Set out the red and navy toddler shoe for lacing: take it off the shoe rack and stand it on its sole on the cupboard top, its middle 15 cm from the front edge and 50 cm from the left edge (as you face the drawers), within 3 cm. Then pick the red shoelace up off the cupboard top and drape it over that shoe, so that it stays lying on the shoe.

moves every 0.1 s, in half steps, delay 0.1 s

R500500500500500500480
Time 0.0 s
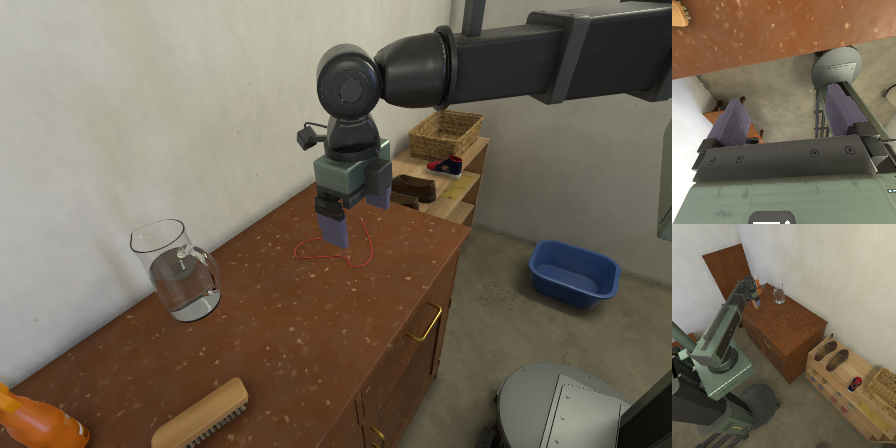C538 R500572340500600500562500578094e524523342

R504500508
R511500522
R521500539
R528500553
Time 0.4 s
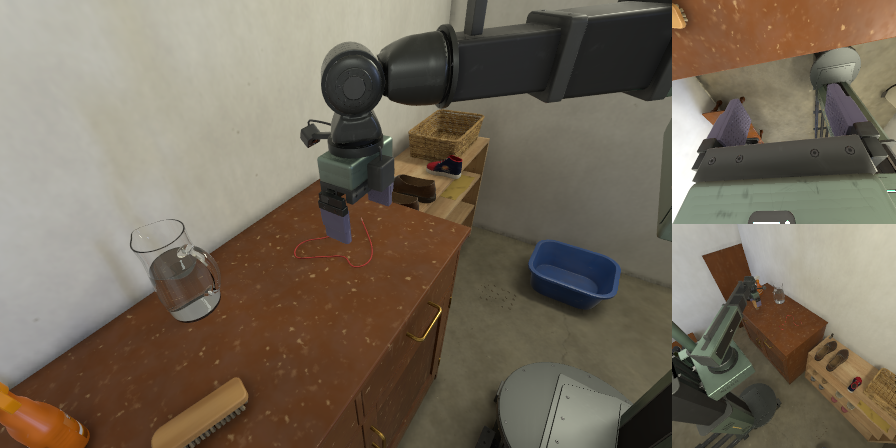C538 R502572345500600500562500578084e527523346

R536500569
R543500584
R547500594
R547500596
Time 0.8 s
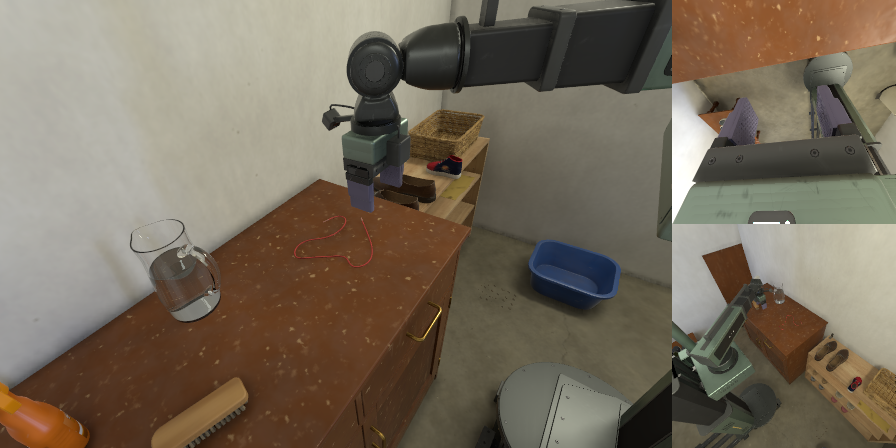C538 R511571362500600499562501578074e536523360

R547500594
R549500594
R549500596
R549500596
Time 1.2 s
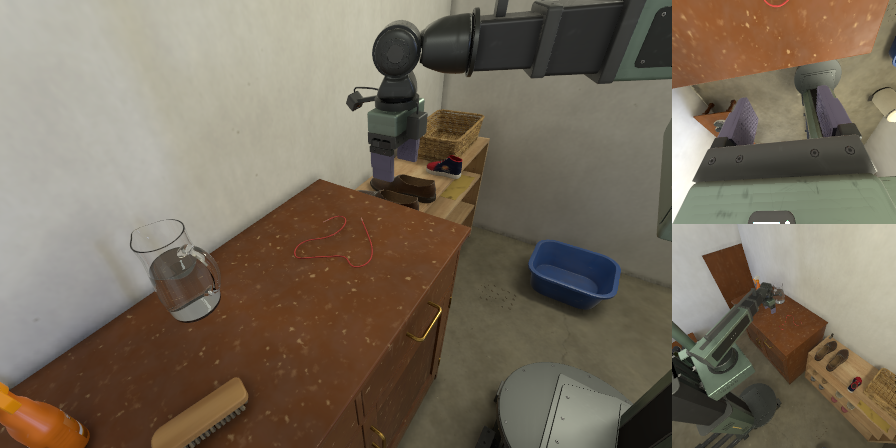C538 R521571383500600499562501578074e546523377

R547500594
R547500596
R547500596
R549500596
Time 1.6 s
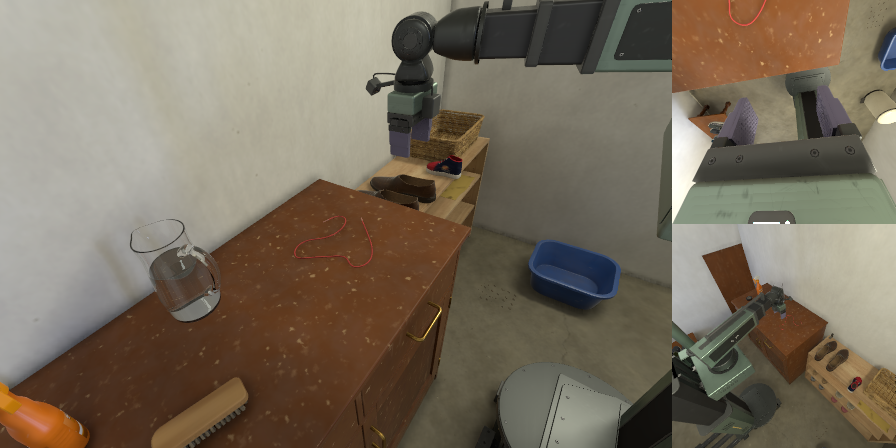C538 R532572404499600499562501578074e554523394

R549500596
R547500596
R547500596
R547500596
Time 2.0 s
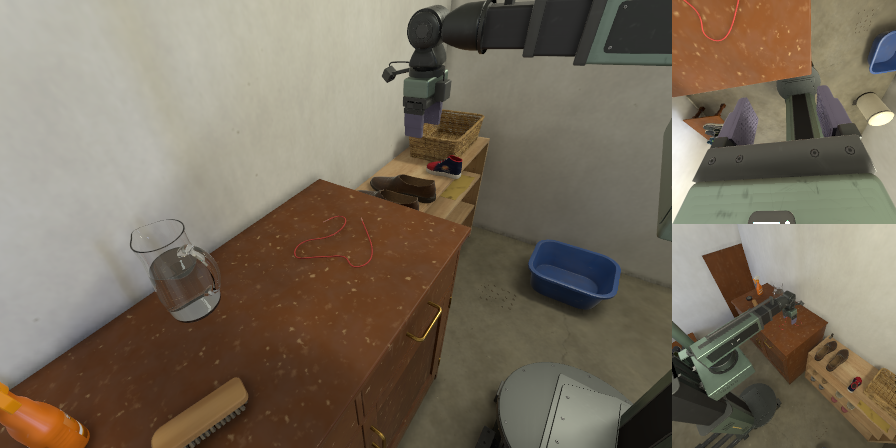C538 R542572425499600499562501578074e563523411

R549500596
R549500596
R547500596
R547500596
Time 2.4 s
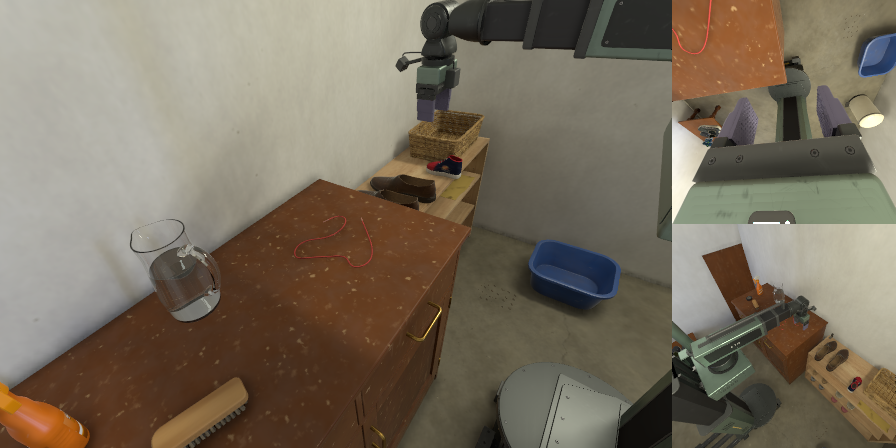C538 R553572446499600499562501578074e570523428

R547500596
R547500596
R547500598
R547500598
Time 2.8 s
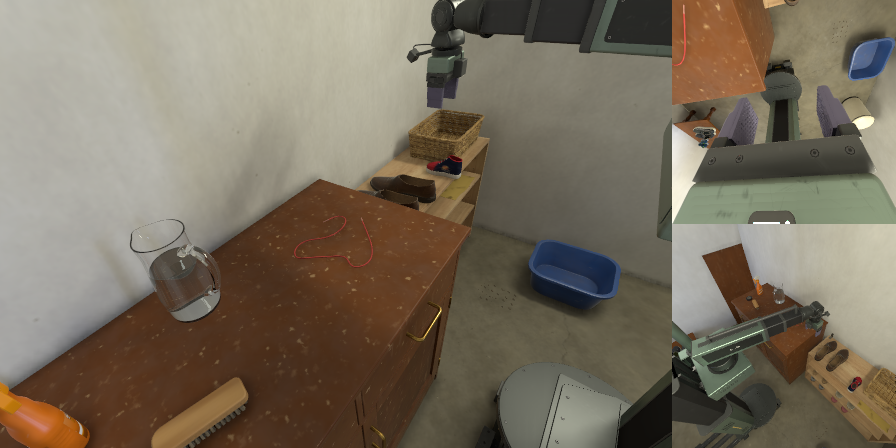C538 R564572468499600499562501578074e578523447

R549500596
R549500596
R547500596
R547500598
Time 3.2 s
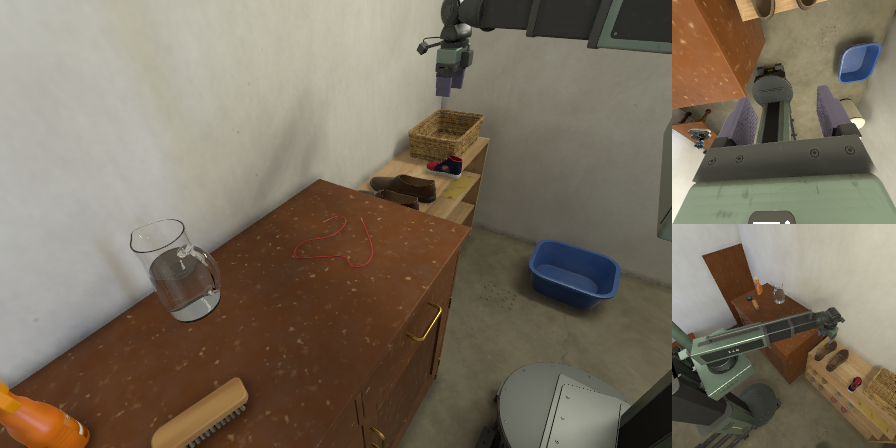C538 R574572488499600499562501578074e586523466

R547500598
R547500596
R549500596
R549500596
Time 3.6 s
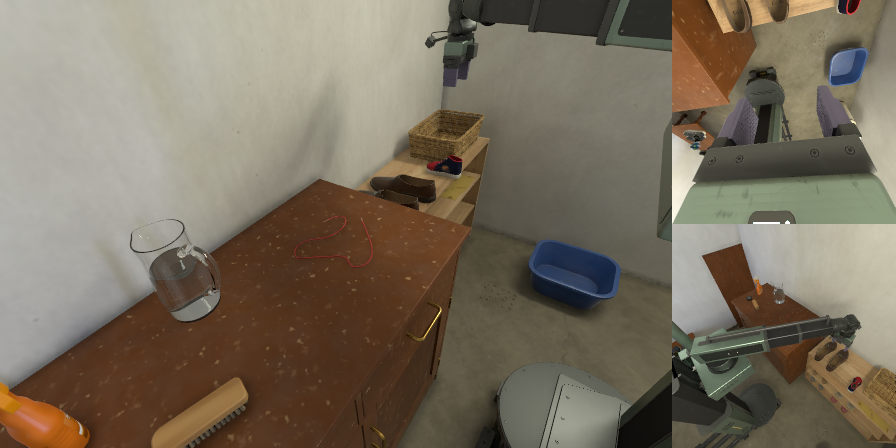C538 R585572510499600499562501578074e594523487

R547500596
R547500596
R547500594
R547500594
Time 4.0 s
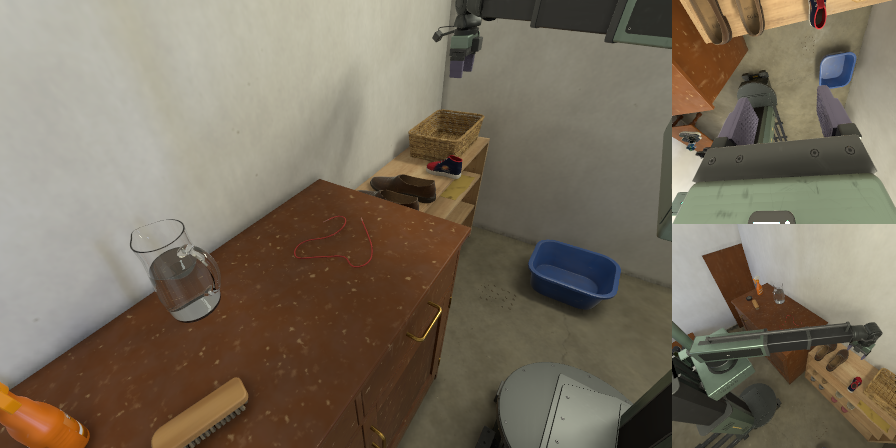C538 R595572531500600500562501578074e602523507

R543500586
R537500573
R528500555
R519500539
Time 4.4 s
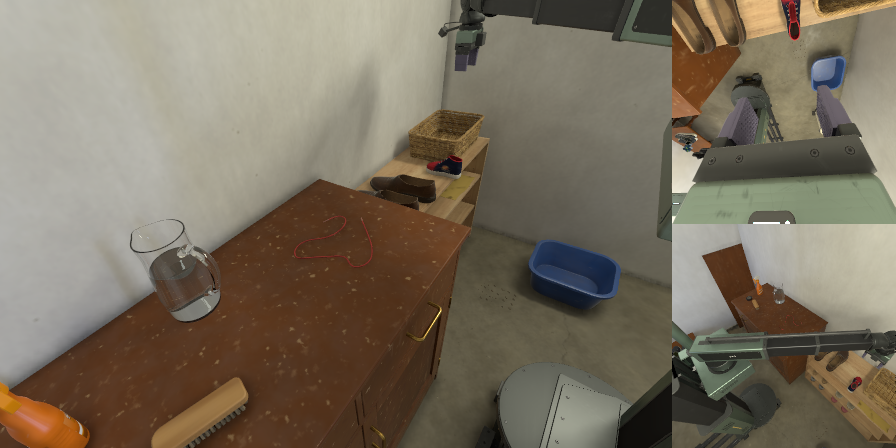C538 R604572547500600500562501578074e609523523

R511500524
hold
hold
hold
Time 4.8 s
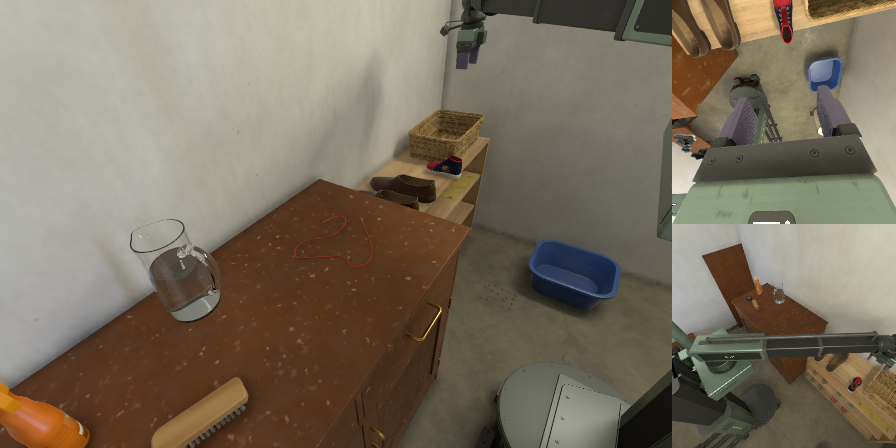C538 R605572551500600500562500578074e610523526

hold
hold
R500504500
R500512500e500512500
R500520500e500520500
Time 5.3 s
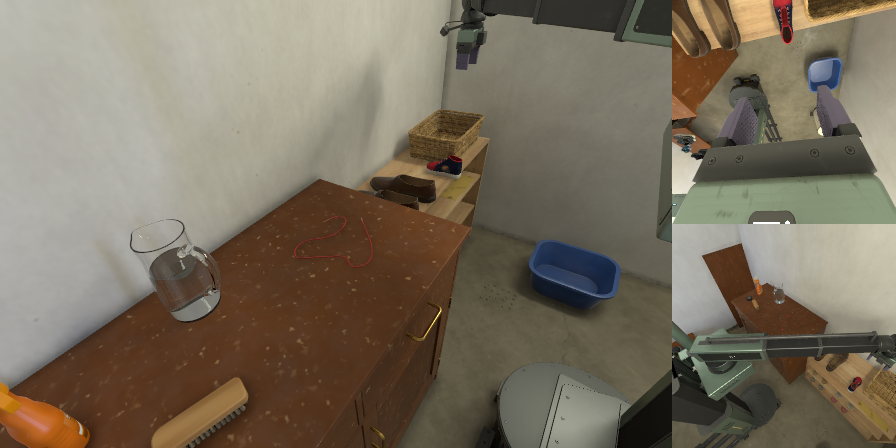C538 R605573550500600500562500578074e610524526

R500526500e500526500
R500532500e500532500
R500540500e500538500
R500548500e500542500
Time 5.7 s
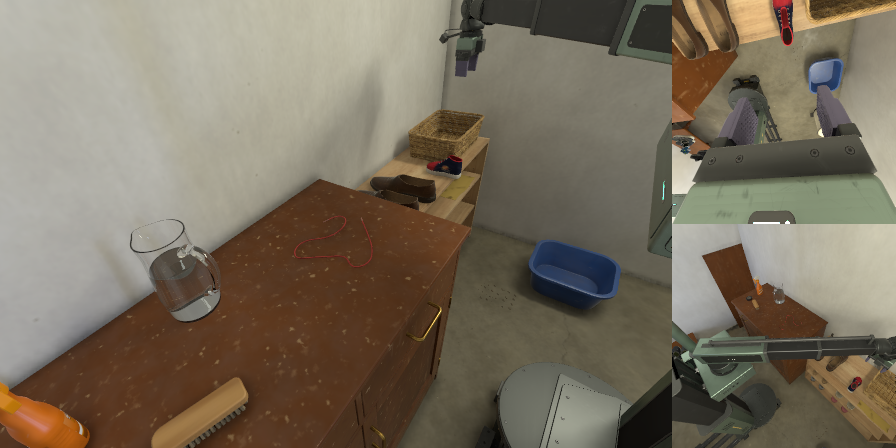C538 R605580550500600500562500578074e610531526

R500552500e500544500
R500556500e500542500
R500556500e500542500
R500556500e500542500
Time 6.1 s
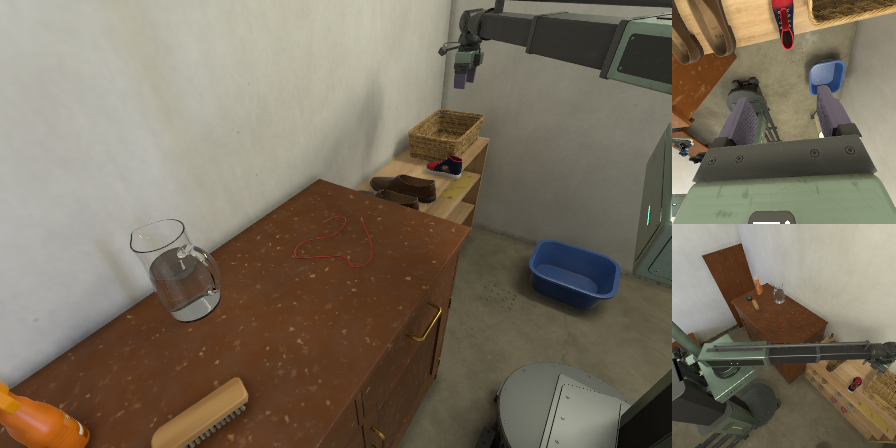C538 R605590550500600500562500578074e610541526

R500554500e500542500
R500558500e500542500
R500556500e500542500
R500556500e500542500
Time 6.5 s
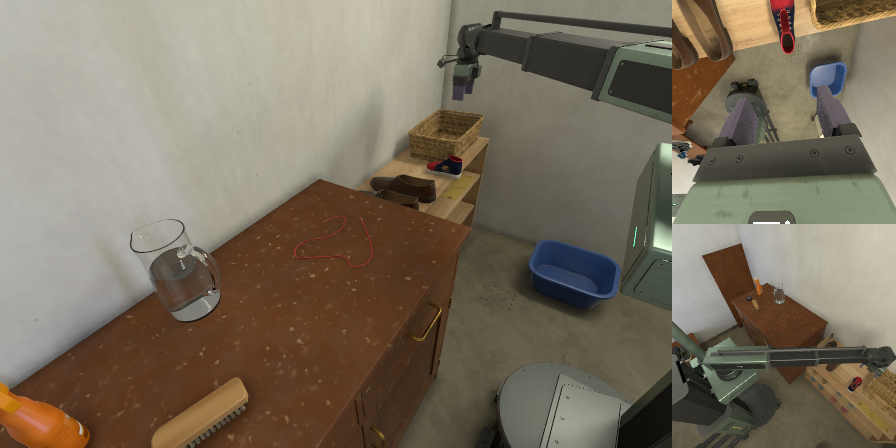C538 R605600550500600500562500578074e610551526

R500556500e500542500
R500556500e500542500
R500556500e500542500
R500558500e500542500
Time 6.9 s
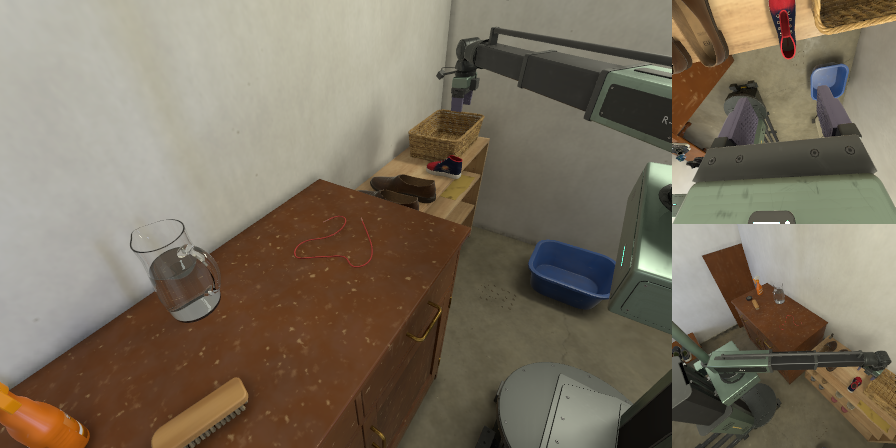C538 R605610550500600500562500578074e610561526

R500558500e500542500
R500554500e500542500
R500554500e500542500
R500554500e500542500
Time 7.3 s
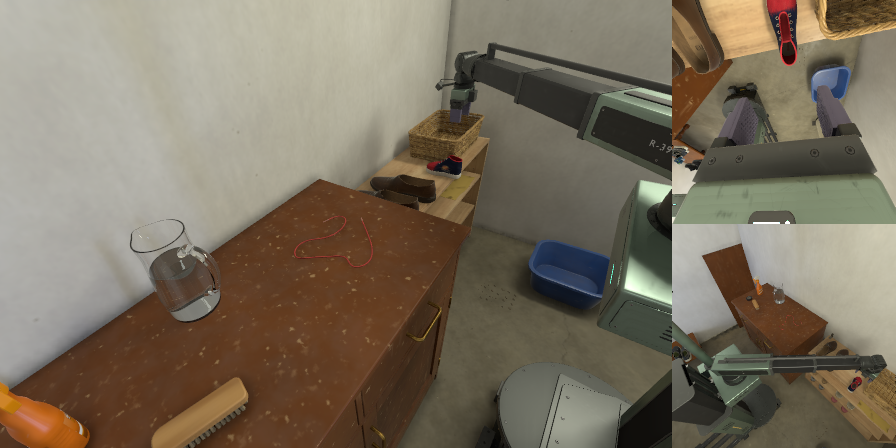C538 R605620550500600500562500578074e610571526

R500558500e500542500
R500558500e500542500
R500556500e500542500
R500558500e500542500
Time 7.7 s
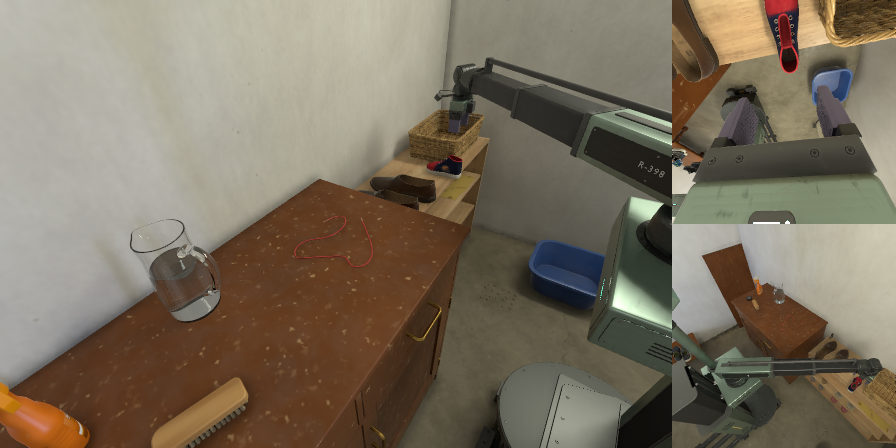C538 R605630550500600500562500578074e610581526

R500554500e500542500
R500558500e500542500
R500556500e500542500
R500556500e500542500
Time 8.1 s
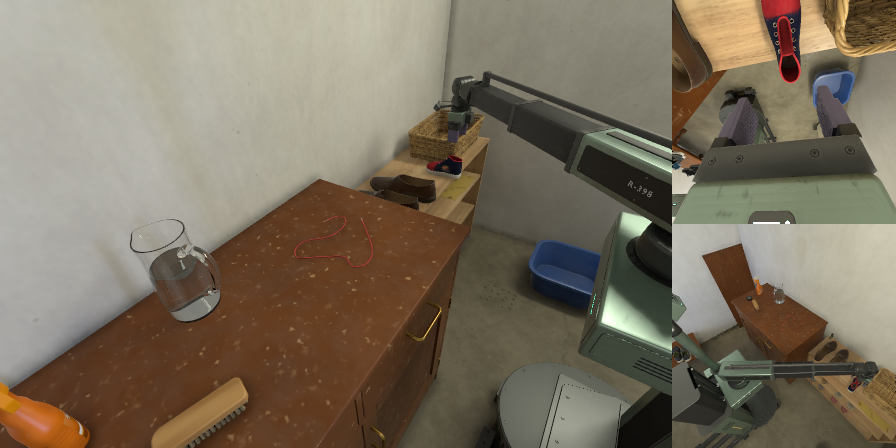C538 R605640550500600500562500578074e610591526

R500556500e500542500
R500554500e500542500
R500552500e500542500
R500548500e500542500
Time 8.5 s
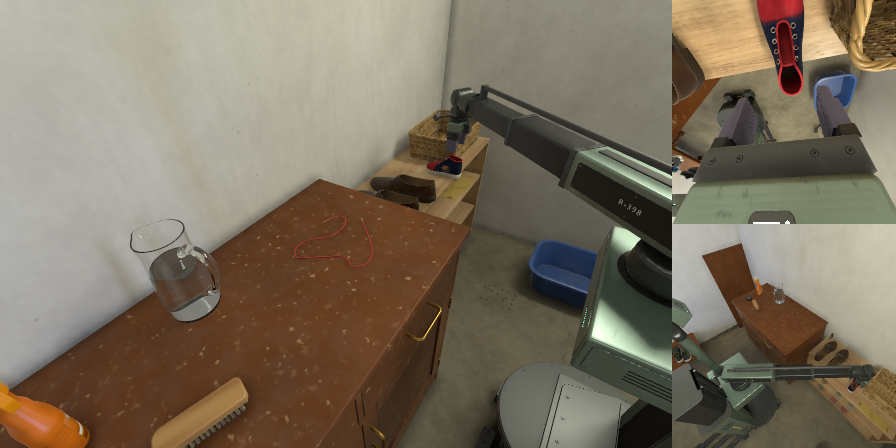C538 R605650550500600500562500578074e610601526

R500540500e500540500
R500528500e500528500
R500516500e500516500
R500506500
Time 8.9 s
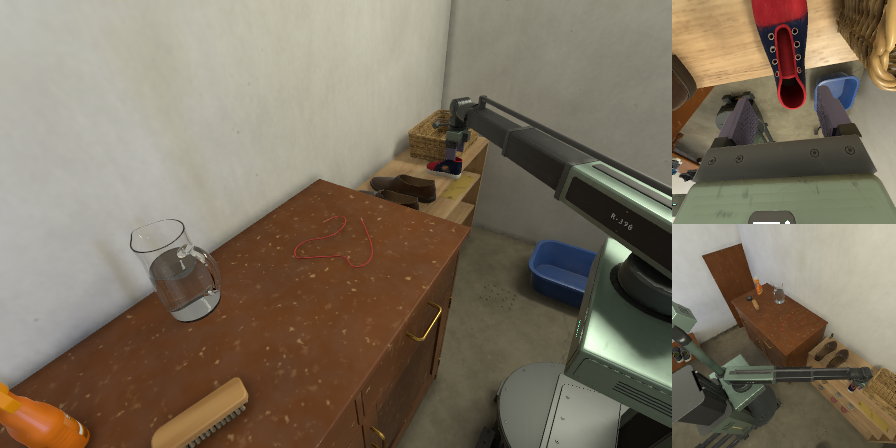C538 R605656550500600500562500578074e610608526

hold
hold
R502500506500502500500
R506502510
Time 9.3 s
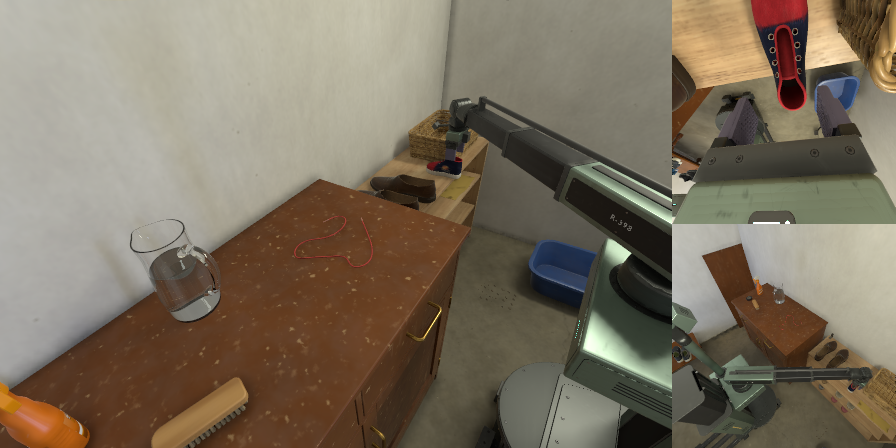C538 R605656551500600500563500578074e610608526

R504502508
hold
hold
hold
R500504500
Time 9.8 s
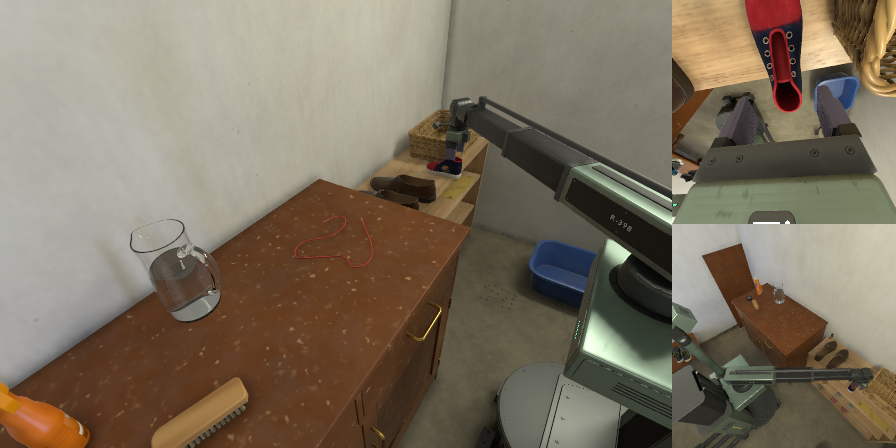C538 R606657552500600500563500578074e610608527

R500516500e500516500
R500534500e500532500
R500548500e500542500
R500552500e500544500
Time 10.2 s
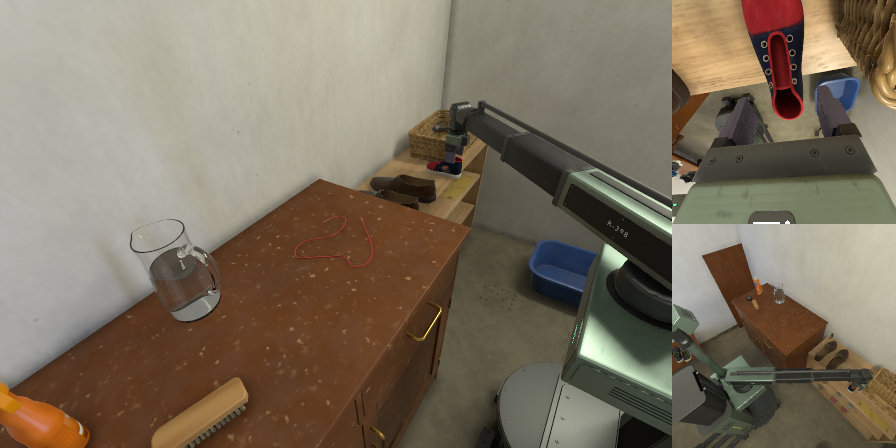C538 R606663552500600500563500578074e610614527

R500550500e500544500
R500542500e500542500
R500526500e500526500
hold
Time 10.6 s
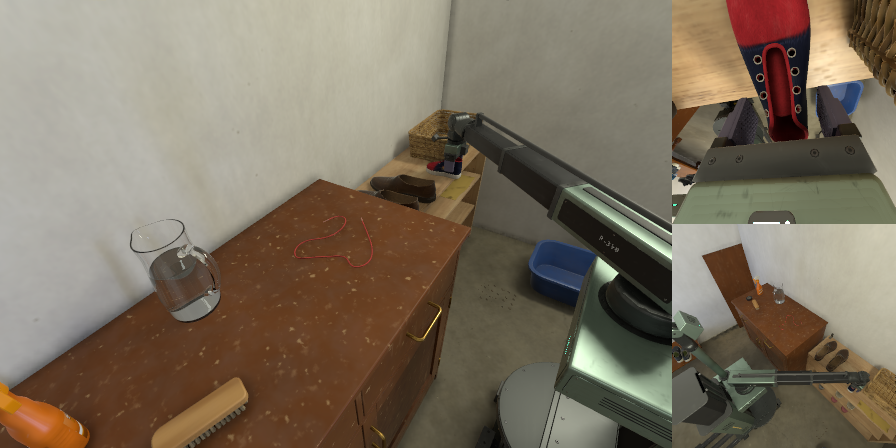C538 R606672552500600500563500578074e610623527

hold
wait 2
R500500500500500500460
R500500500500500500460
R500500500500500500460
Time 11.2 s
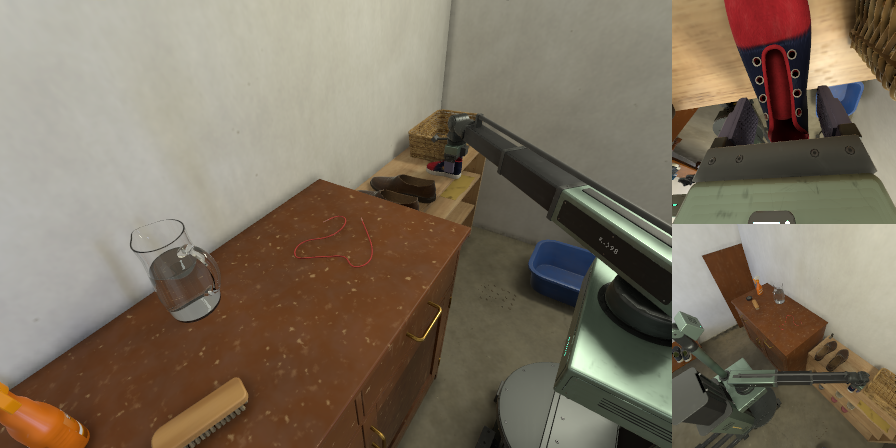C538 R606671552500600500563500578074e610623527

hold
R500500500500500500460
R500500500500500500460
R500500500500500500490
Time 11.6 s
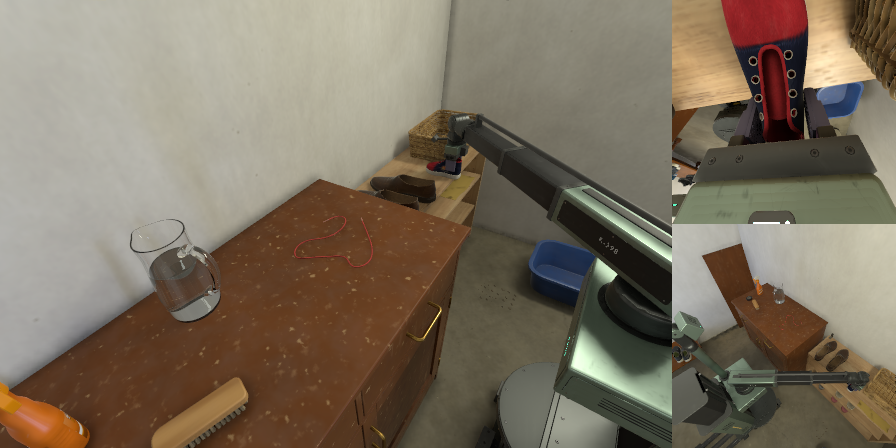C538 R606671552500600500563500578046e610623527

R500500500500500500490
R500500500500500500490
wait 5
R500494500e500494500
R500484500e500484500
R500472500e500472500
R500462500e500464500
R500454500e500458500
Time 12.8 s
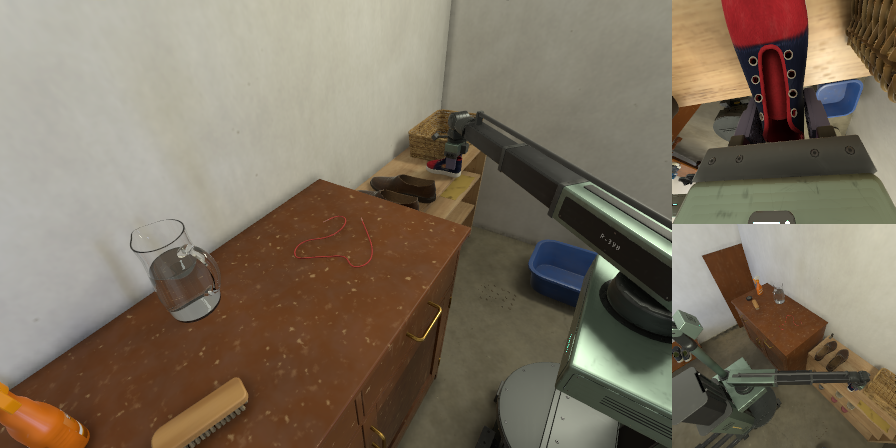C538 R606667552500600500563500578046e610617527

R500446500e500456500
R500442500e500458500
R500444500e500458500
R500442500e500458500
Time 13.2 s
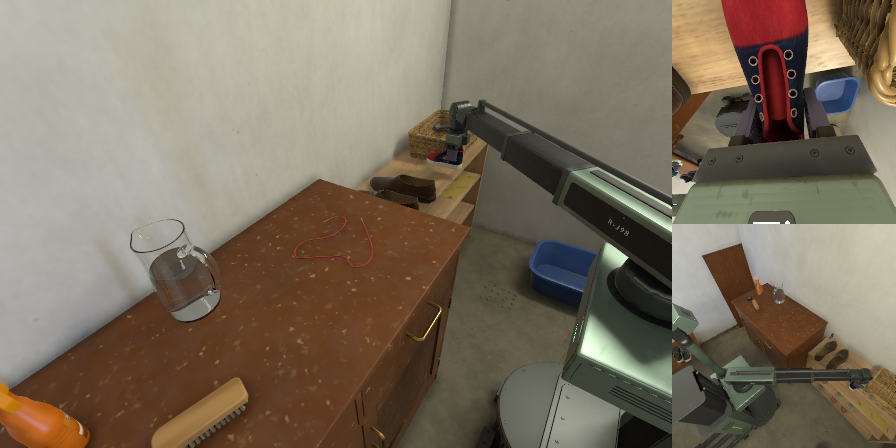C538 R606657552500600500563500578046e610607527

R500444500e500458500
R500444500e500458500
R500442500e500458500
R500442500e500458500
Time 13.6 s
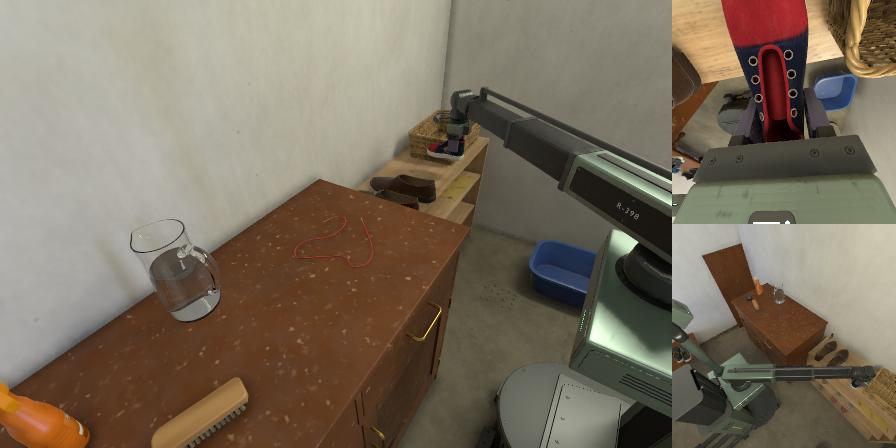C538 R606647552500600500563500578046e610597527

R500444500e500458500
R500442500e500458500
R500444500e500458500
R500444500e500458500
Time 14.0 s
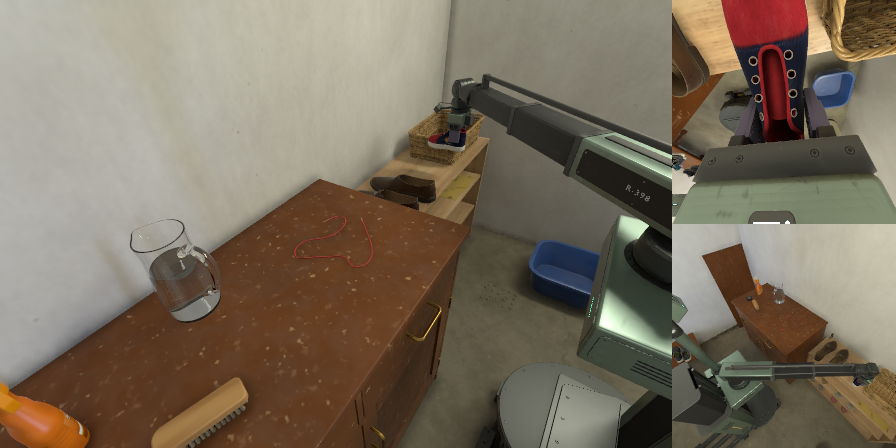C538 R606637552500600500563500578046e610587527

R500442500e500458500
R500442500e500458500
R500442500e500458500
R500444500e500458500
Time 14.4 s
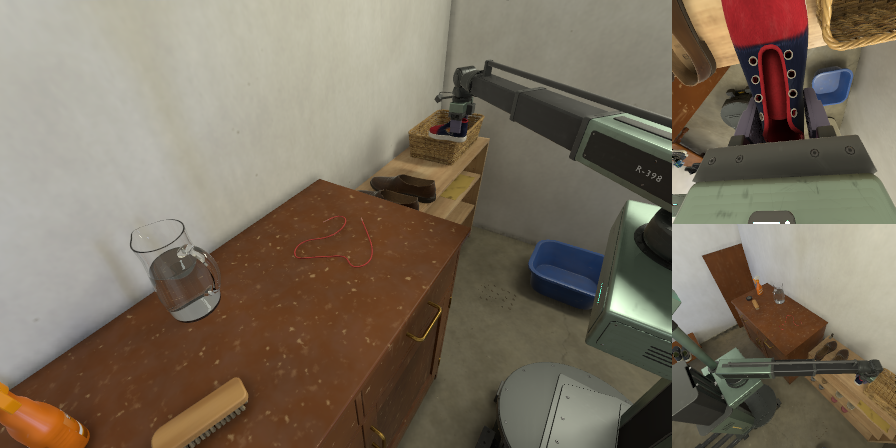C538 R606627552500600500563500578046e610577527

R500450500e500458500
R500460500e500462500
R500476500e500476498
hold
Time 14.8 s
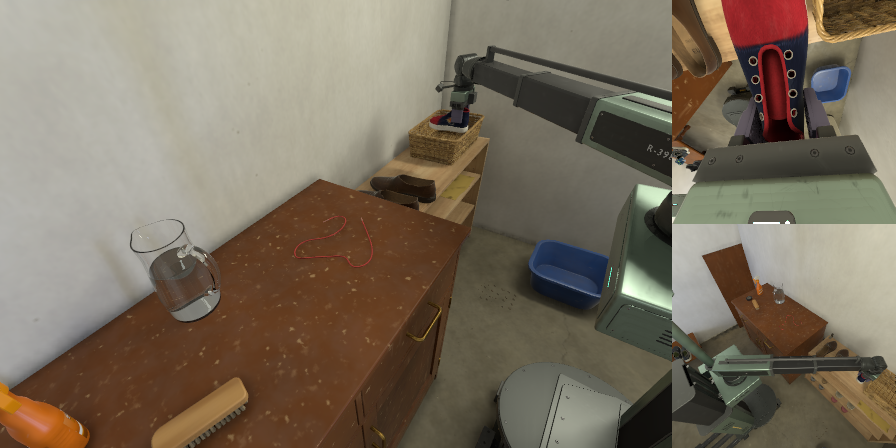C538 R606618552500600500563500578046e610569527

hold
hold
hold
R492500486
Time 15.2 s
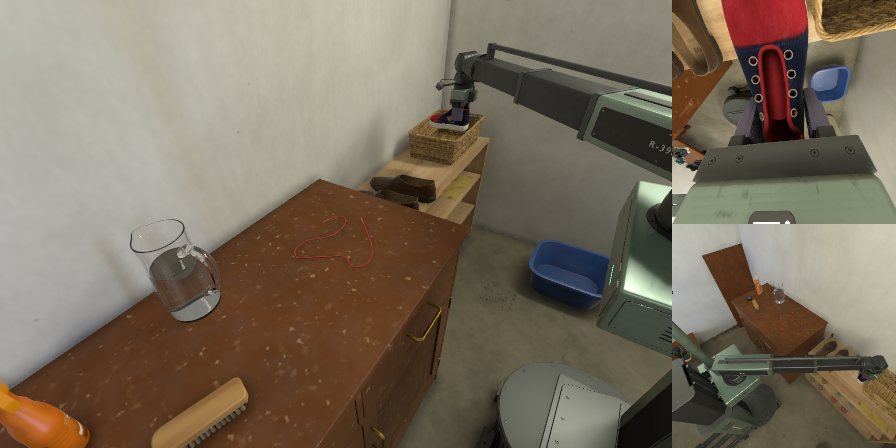C538 R606618552500600500563500578046e610569527

R483500471
R474498455
R466500443
R455500426
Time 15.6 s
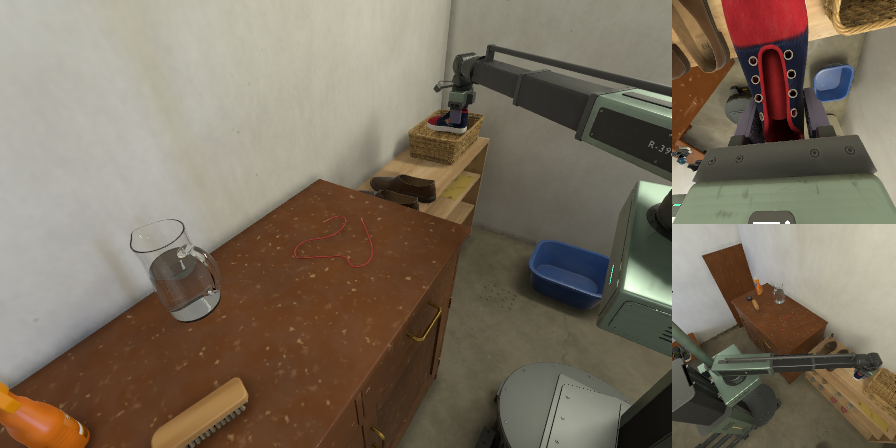C538 R600618543500600500563500578046e606569518

R449500416
R445498410
R445500408
R445500408
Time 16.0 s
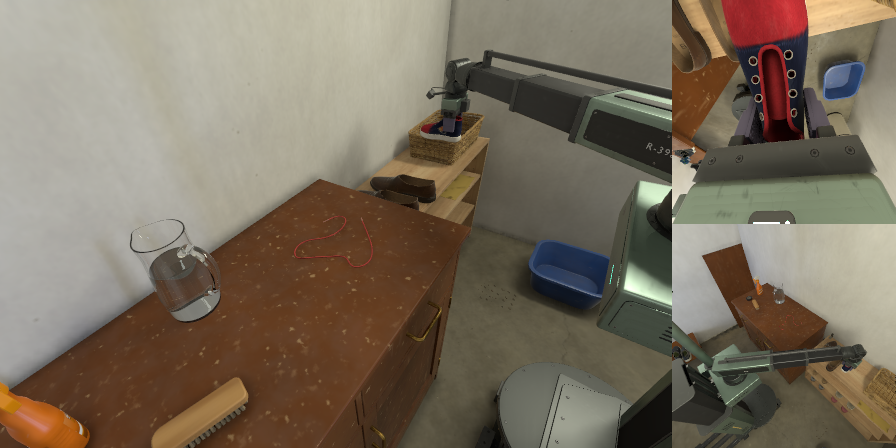C538 R588618523500600500563500578046e596569499

R445500410
R445500410
R445500410
R445500410
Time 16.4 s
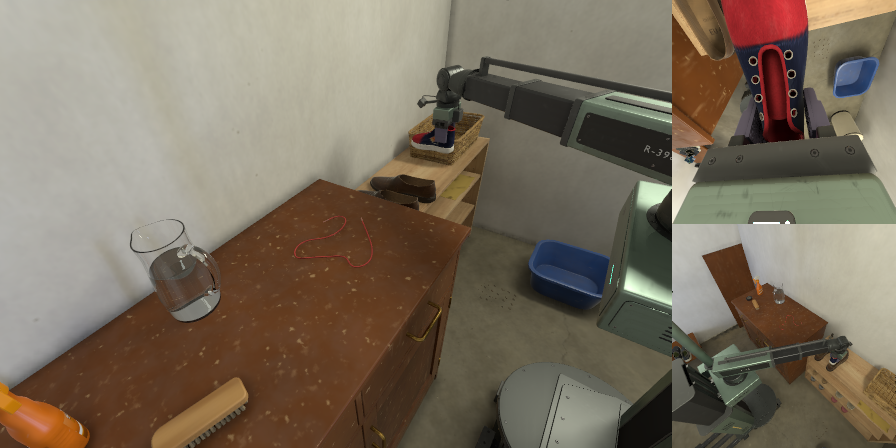C538 R576618503500600500563500578046e586569480

R447500410
R447500410
R445500410
R445500410
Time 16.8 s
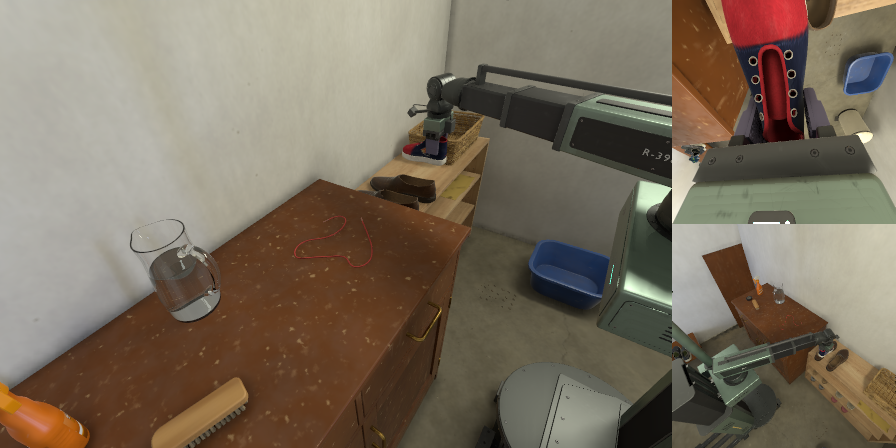C538 R564618482500600500563500578046e577569461

R445500410
R445500410
R445500410
R445500410
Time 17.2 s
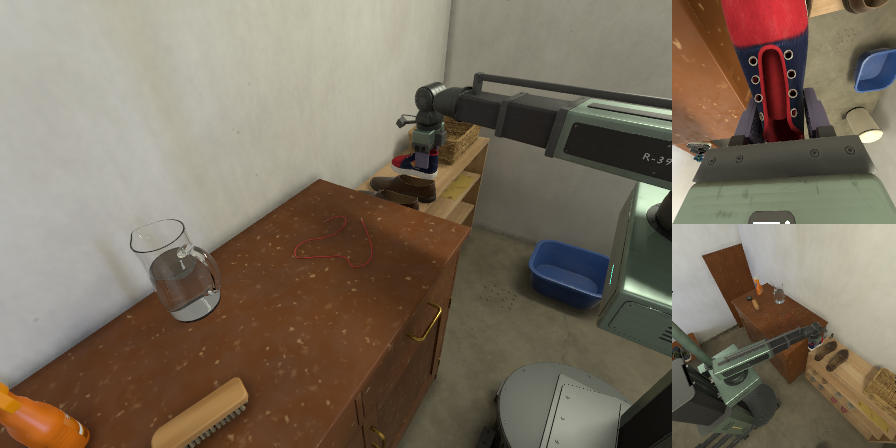C538 R552618462500600500563500578046e568569443

R445500410
R443500408
R443500410
R445500410
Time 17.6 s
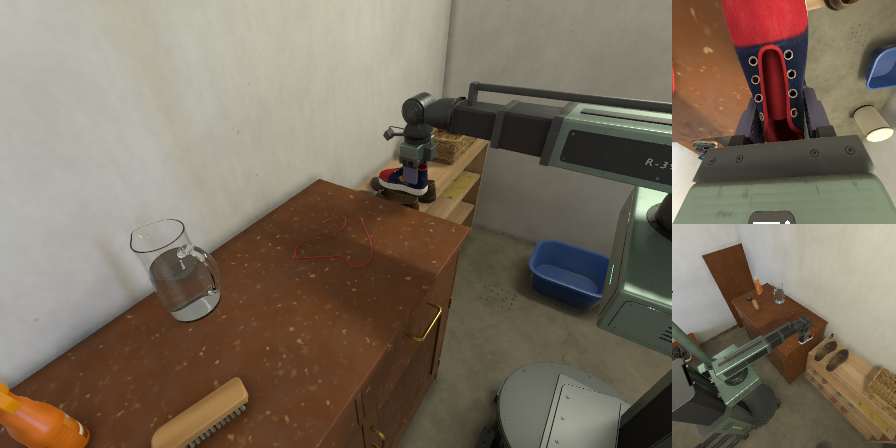C538 R540618442500600500563500578046e559569425

R445500410
R445500410
R443500410
R443500410
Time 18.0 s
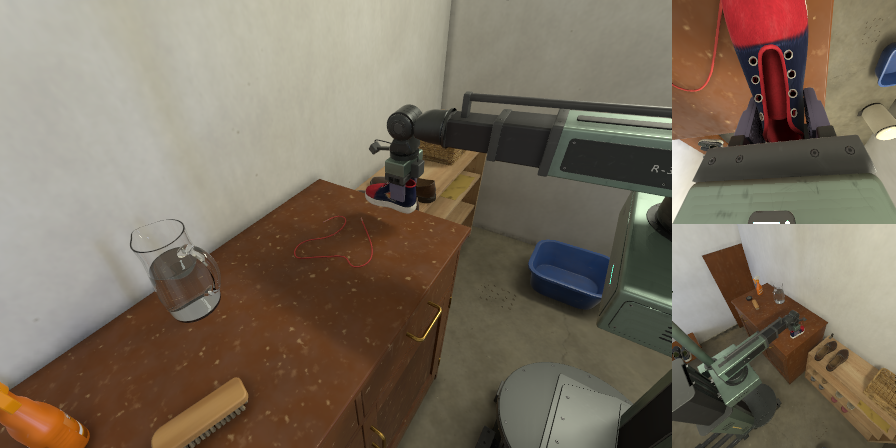C538 R528618421500600500563500578046e549569408

R443500410
R443500410
R443500410
R443500412
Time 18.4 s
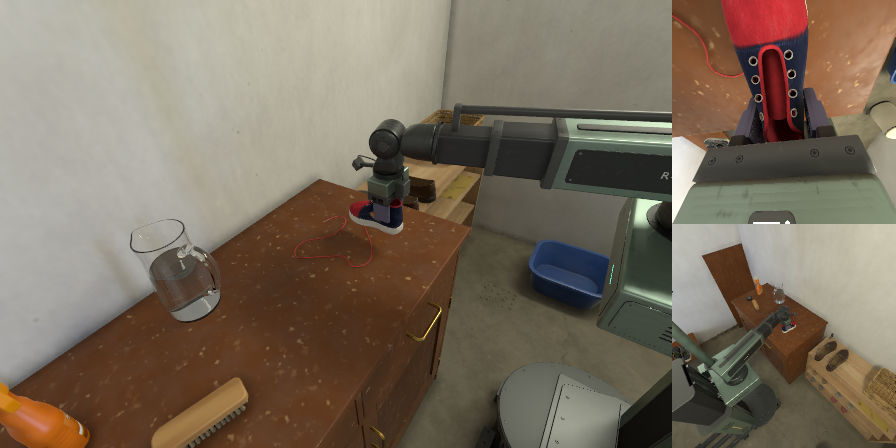C538 R516618401500600500563500578046e539569392

R443500410
R443500410
R443500410
R443500410
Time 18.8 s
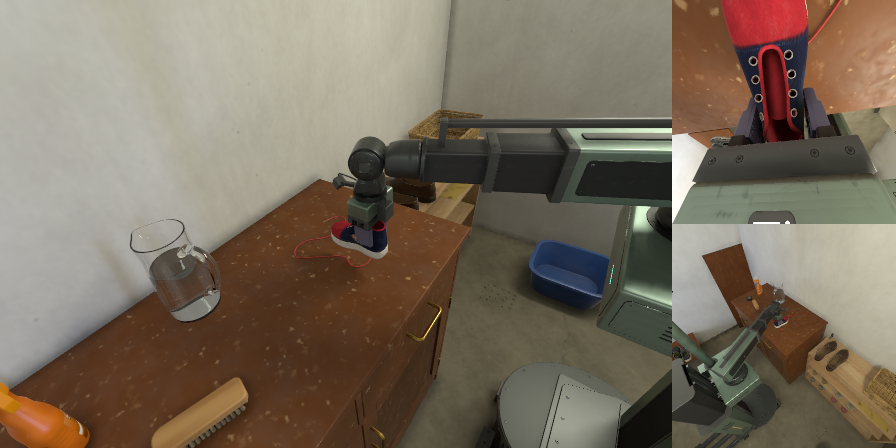C538 R504618381500600500563500578046e528569375

R443500410
R443500410
R443500410
R441500410
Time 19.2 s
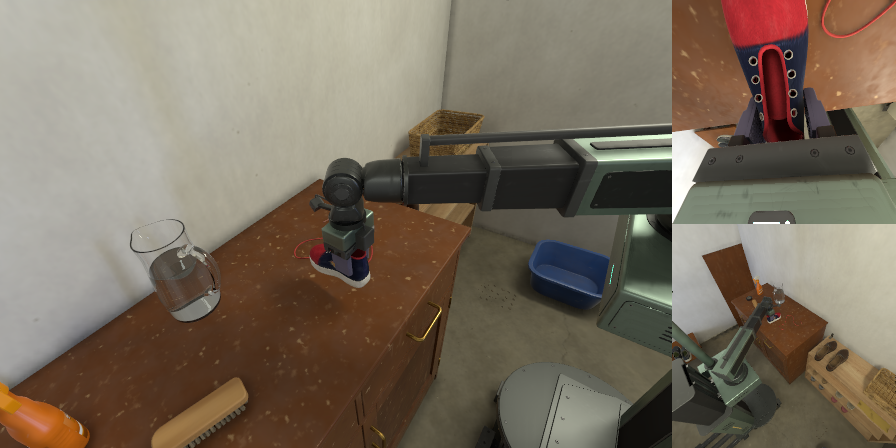C538 R492618361500600500563500578046e517569359

R441500410
R441500410
R443500410
R451500422
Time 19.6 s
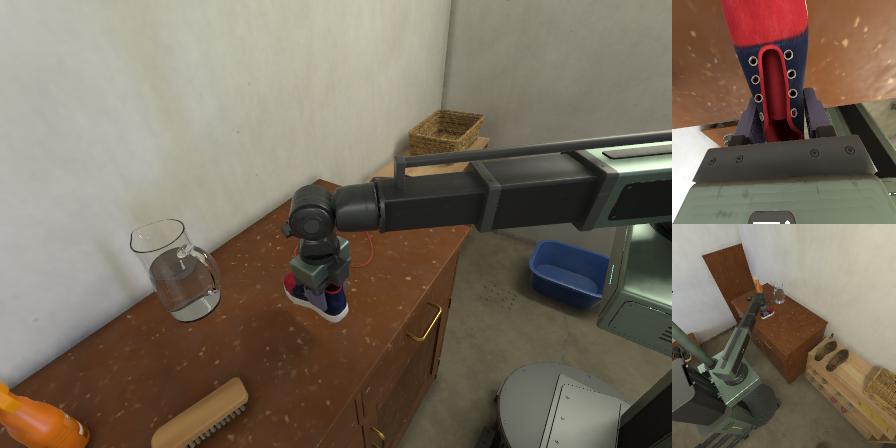C538 R480618340500600500563500578046e505569342

R460500437
R470500453
R477500467
R489500484
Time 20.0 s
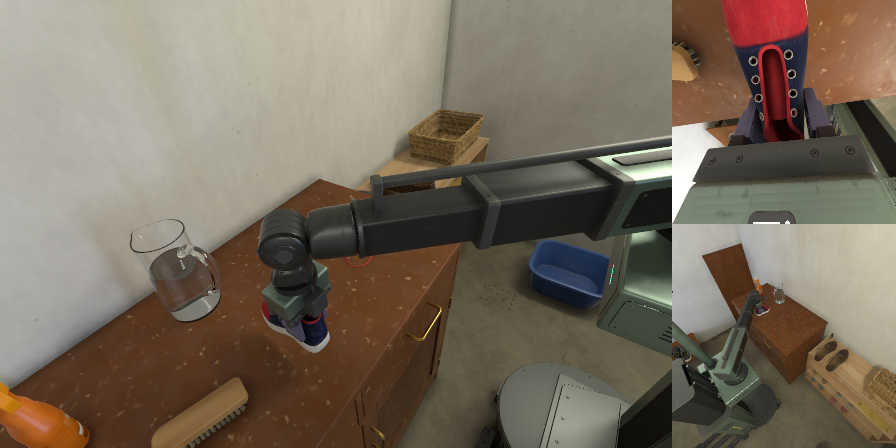C538 R473618329500600500563500578046e498569332

hold
R500500500
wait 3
R500504500
R500518500e500520498
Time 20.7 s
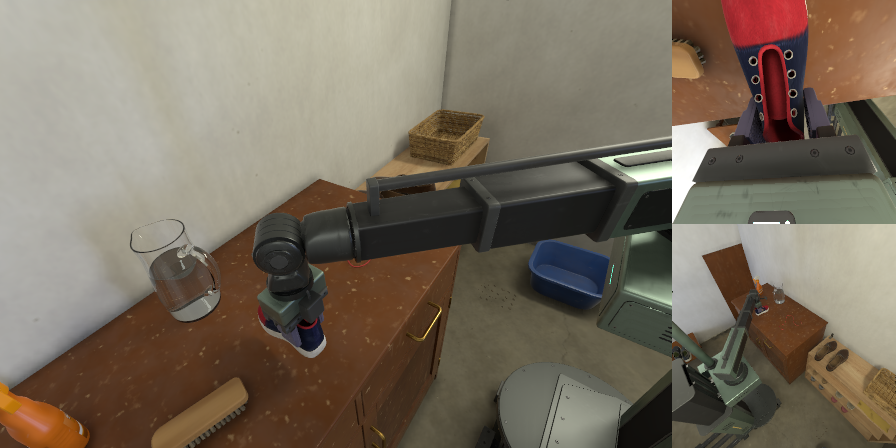C538 R473618328500600500563500578046e497569332

R500536500e500534498
R500546500e500544500
R500544500e500544500
R500532502e500534500
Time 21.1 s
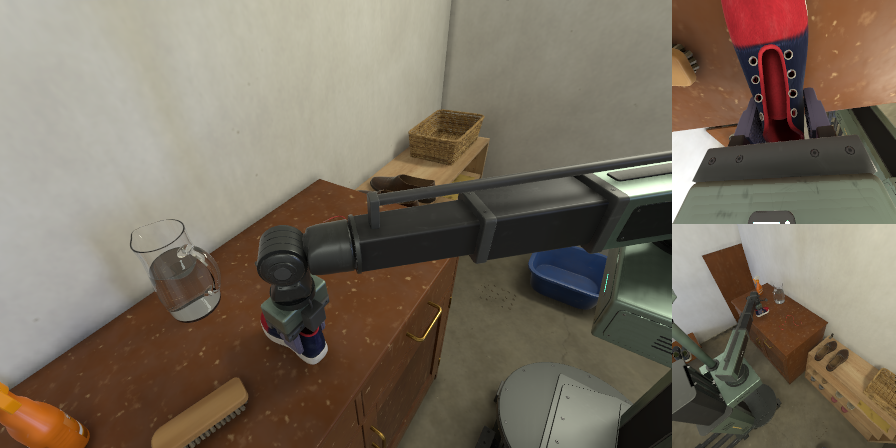C538 R473626328500600500563500578046e497578332

R500516502e500516500
R500502500
hold
hold
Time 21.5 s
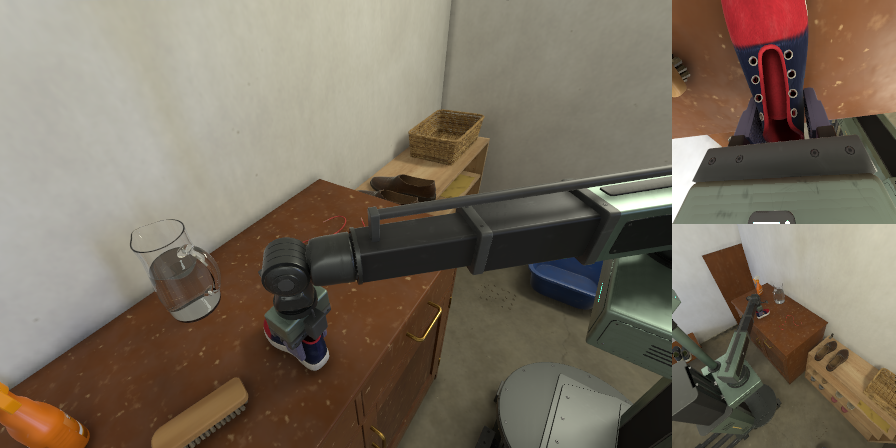C538 R472629329500600500563500578046e497580332

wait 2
R500502500
hold
R500504500
R500504500
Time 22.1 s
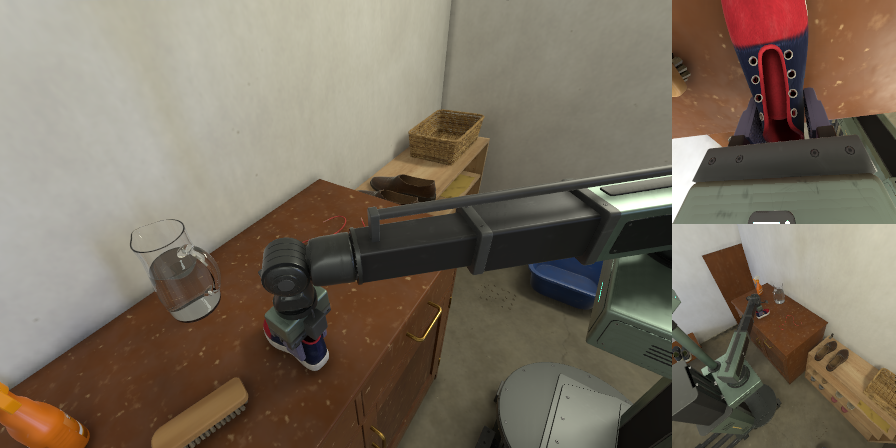C538 R472629328500600500563500578046e497580332

R500506500
R500506500
R500508500
R500508500
